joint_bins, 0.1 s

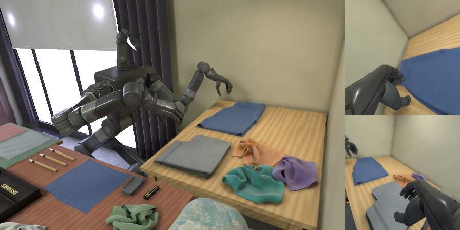R joints 96 68 -65 97 -70 64 -173, 532 -264 990, -7 42 -90, 88 44 14, 45, tips 15 17 124, 21 77 125, 4 77 125, -13 77 122, -28 79 109. L joints 57 -4 20 111 -28 -105 -6, 559 374 908, 12 8 -99, -83 -54 -14, 40, tips 15 -19 125, 21 -74 125, 4 -74 125, -13 -75 122, -27 -77 109. Torso joints 173. Base. Camera 1019 -1053 1413, -48 78 -40, 87 49 -7

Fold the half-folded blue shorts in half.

128 128 128 128 128 128 128 120 128 128 128 128 128 128 128 128 128 128 128 128 128 128 128 128 125 123 126 126 129 130 107 128 128 128 128 128 128 128 128 128 128 128 128 128 128 128 128 129 128 132
